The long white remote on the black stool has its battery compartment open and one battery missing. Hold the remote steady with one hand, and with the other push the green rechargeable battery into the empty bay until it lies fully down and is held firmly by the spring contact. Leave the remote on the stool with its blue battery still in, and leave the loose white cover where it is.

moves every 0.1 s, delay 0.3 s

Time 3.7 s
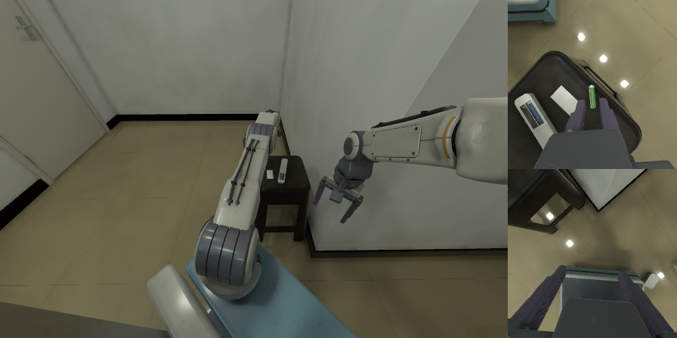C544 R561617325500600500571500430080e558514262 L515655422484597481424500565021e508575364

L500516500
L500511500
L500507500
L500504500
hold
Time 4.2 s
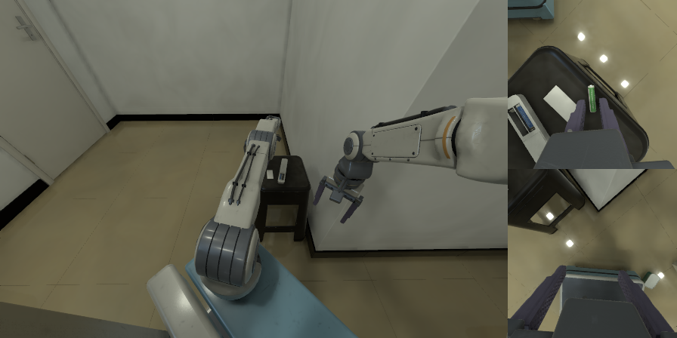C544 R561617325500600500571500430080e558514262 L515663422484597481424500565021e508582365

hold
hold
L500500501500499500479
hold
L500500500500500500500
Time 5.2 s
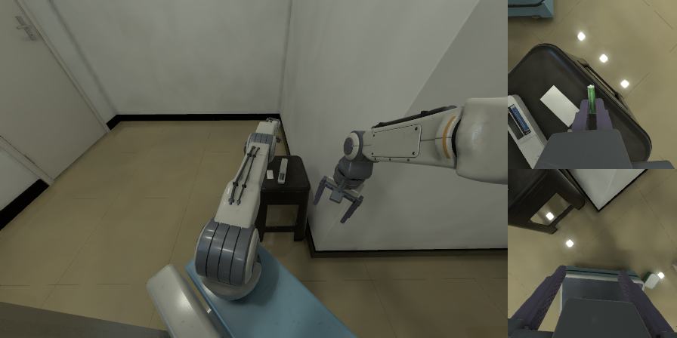C544 R561617325500600500571500430080e558514262 L515665422484597481424500565009e508584365

R491511525505496495500 L505477498502513498500
R489514533507494493496 L507477496503527497500
R486516541510492492500 L510479494504539495500
R484518544511491491496 L512484493504544494500
R484520545512491491500 L513488493503546493500
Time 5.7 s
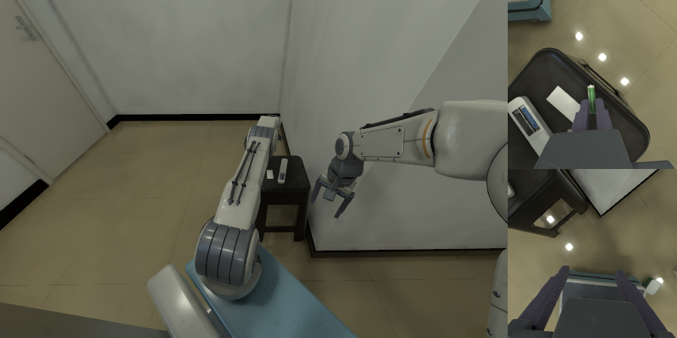C544 R559619331504600504574500432067e556516265 L516659421484597484430500572009e509577364

R483520546514490491495 L514490492502547492500
R483520547515490491500 L515492491500548492500
R483519547515489491496 L515494491499548492500
R483520546516489491500 L515496490498548492500
R483521545516489491496 L515497490497547493500
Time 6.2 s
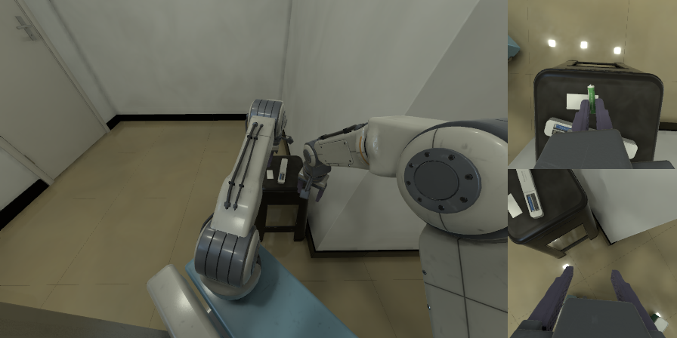C544 R552628351516596523582500443058e550524275 L521653418489599499493500600009e511554358

R483522545516489492500 L515498489497547495500
R484523545516489493500 L515499489498548497500
R484524544517490494500 L515500489499548499500
R485525544517490494500 L515501489500548500500
R486527543516490495500 L515503488500548500500
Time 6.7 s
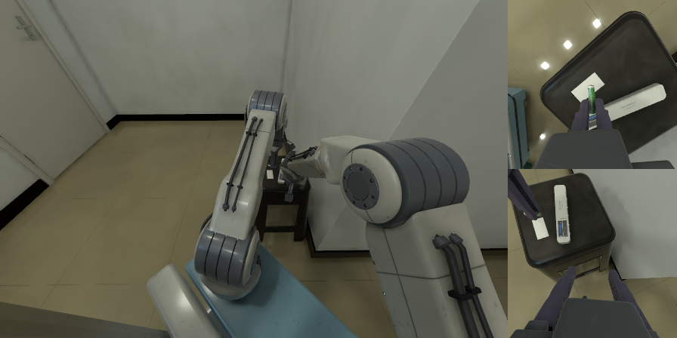C544 R545637372523585547591499458050e542536285 L528651414499600500562500578009e511547355

R488528542515490496500 L516504487500547500500
R491530538512492497500 L516505487499545500500
R494530533510494498500 L516506488500541500500
R498525525 L514507489500532500500
R501519517 L512507491500521500500
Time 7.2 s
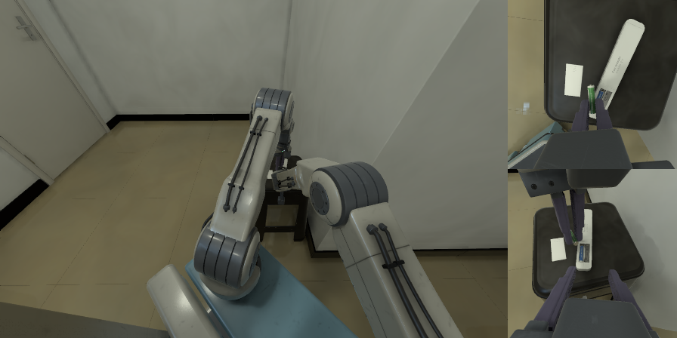C544 R538650391520570569596500472050e538553294 L535653408500600500599500515009e514546353

R501510510 L507505495500511500500
hold
hold
hold
R501505499 L500500499
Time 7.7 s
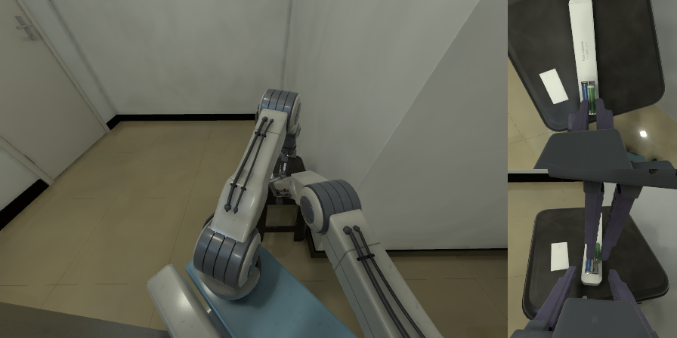C544 R537659400518565574597500476050e538569299 L540655404500600500597500476009e518546352

R501509499 L499501499
R501511499 L500503499
R501509500 L500504499
R500507500 L500506500
R500504500500500500460 L500506500
R500501500500500500460 L500506500
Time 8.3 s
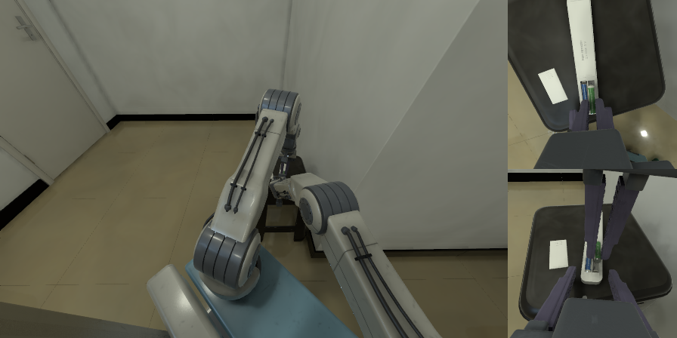C544 R538661400518565574597500476050e538571299 L540656404500600500597500476009e518546352

R500500500500500500466 L500506500
L500506499
L500506500
L500506500
L500506500
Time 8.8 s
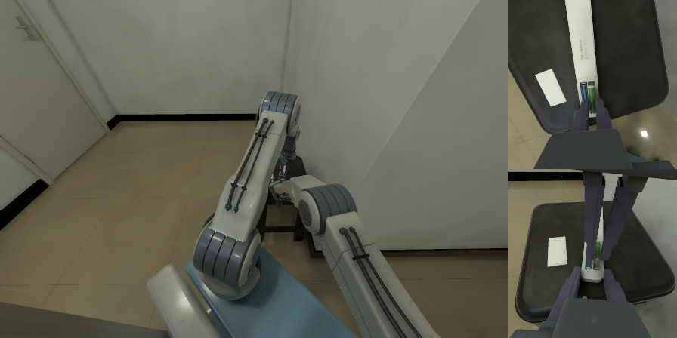C544 R538663400518564574597500476034e538573299 L540659404500600500597500476009e519548352

L500505501
L500503502
hold
L500501502
L500500502
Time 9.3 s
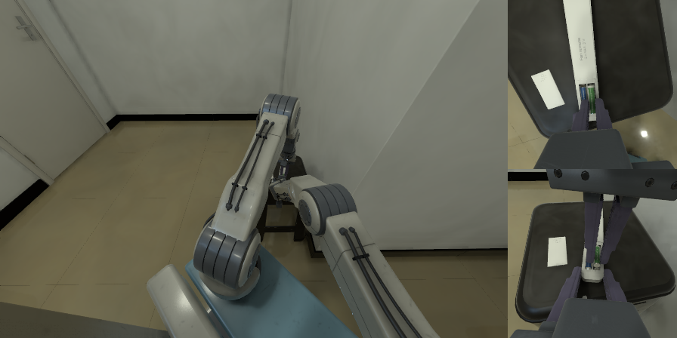C544 R538663400518564574597500476033e538573299 L540661404500600500597500476009e519549353

hold
hold
L500500501500500500510
L500500501500500500507
hold
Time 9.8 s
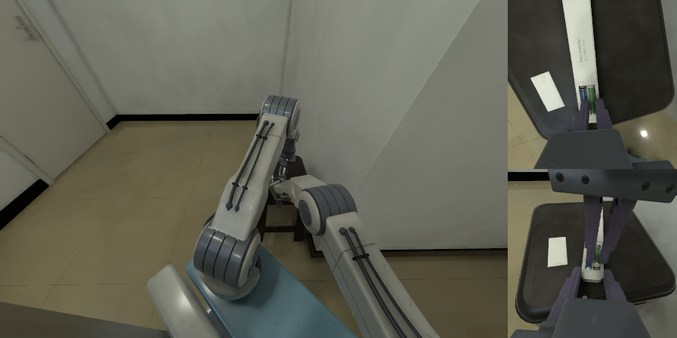C544 R538663400518564574597500476033e538573299 L541662405500600500597500476009e519550354

hold
hold
hold
hold
hold
L500499499
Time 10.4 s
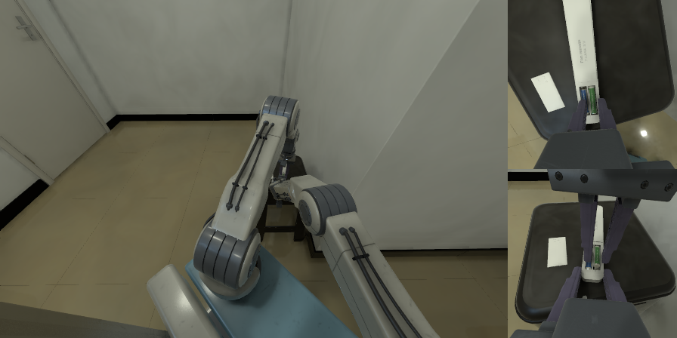C544 R538663400518564574597500476033e538573299 L541662405500600500597500476016e519550354

L500496499
L500492500
L500492499
L500493499
hold
hold
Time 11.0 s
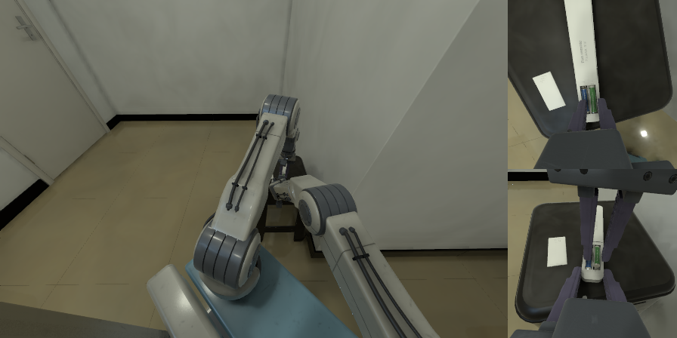C544 R538663400518565574597500476033e538573299 L541660405500600500597500476016e519550353

hold
L500499500500500500484
hold
hold
hold
L500501500
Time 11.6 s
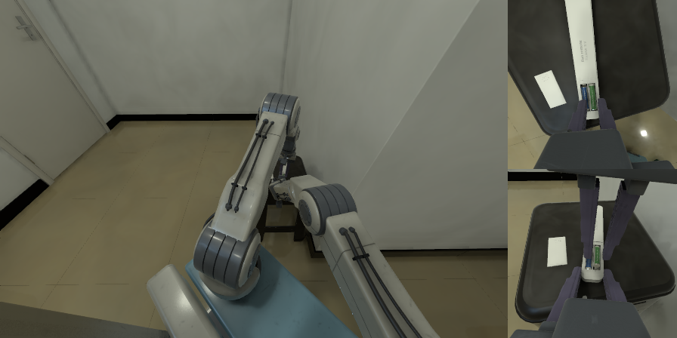C544 R538663400518565574597500476033e538573299 L540659405500600500597500476015e519548353

L500504500
L500506501
L501506502
L501505502
L500505501
